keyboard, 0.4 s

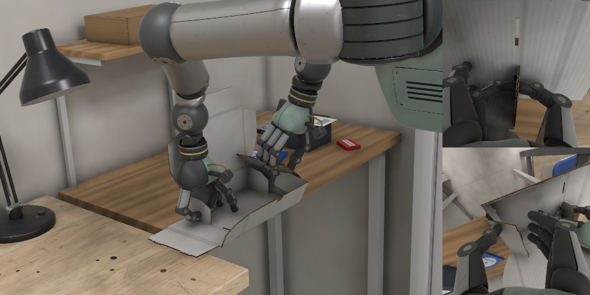R 101 514 1396, -31 95 6, -78 -22 -58, 45, tips 0 -35 146, 23 28 146, 0 28 147, -23 28 147. L -79 606 1332, 3 100 4, -69 5 -72, 0, tips 0 10 127, 23 -80 144, 0 -5 130, -23 -81 144. Base. Camera 616, -2 32 95, 100 6 0

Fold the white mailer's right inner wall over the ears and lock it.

R> a4 f5 s6 q3 l2 x16 thumb 0 4 -1
